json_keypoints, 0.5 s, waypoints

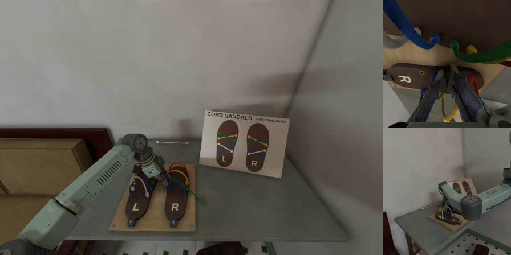R 651 155 51, 5 -36 -93, 98 21 -3, 12. Base. Camera 245 6 610, 84 6 -54, 7 -100 0
{"arm": {"points": [644.3, 197.6, 162.9, 635.0, 151.3, 51.4, 666.0, 157.9, 50.6]}, "base": [0.0, 0.0, 0.000]}

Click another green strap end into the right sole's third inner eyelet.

{"arm": {"points": [645.7, 196.0, 165.8, 629.6, 148.9, 54.1, 675.2, 158.7, 53.2]}, "base": [0.3, -0.1, 0.000]}
